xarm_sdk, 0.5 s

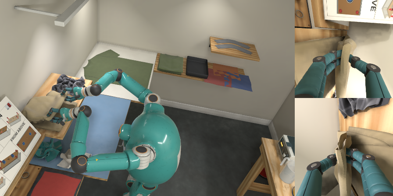R 591 -92 1230, 91 2 -42, -42 -1 -91, 3, tips 0 -15 144, 12 5 145, -12 6 145. L 587 112 1236, 91 0 -42, 42 0 91, 3, tips 0 14 144, 12 -6 145, -12 -7 145. Base. Camera 1 1095 2351, 4 -76 -64, -98 -15 13
right.set_servo_cartesian([591.5, -91.6, 1230.1, -115.1, 0.0, -89.0])
right.set_gripper_position(23)
right.move_thumb(0.0, -14.8, 143.7)
right.move_index(11.5, 5.5, 144.8)
right.move_middle(-11.5, 6.0, 145.0)
left.set_servo_cartesian([587.3, 111.9, 1235.9, 115.0, -0.2, 90.2])
left.set_gripper_position(21)
left.move_thumb(0.0, 14.0, 143.8)
left.move_index(11.5, -5.8, 145.0)
left.move_middle(-11.5, -6.6, 145.2)
base.move(0.0, 0.0, 0.0)

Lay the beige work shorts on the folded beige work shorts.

right.set_servo_cartesian([571.5, -92.4, 1213.6, -118.2, 0.0, -89.0])
right.set_gripper_position(0)
right.move_thumb(0.0, 3.3, 135.0)
right.move_index(11.5, -7.9, 138.8)
right.move_middle(-11.5, -8.4, 137.8)
left.set_servo_cartesian([567.9, 112.0, 1218.3, 117.9, -0.1, 90.2])
left.set_gripper_position(2)
left.move_thumb(0.0, -4.7, 134.7)
left.move_index(11.5, 9.3, 137.7)
left.move_middle(-11.5, 6.9, 138.5)
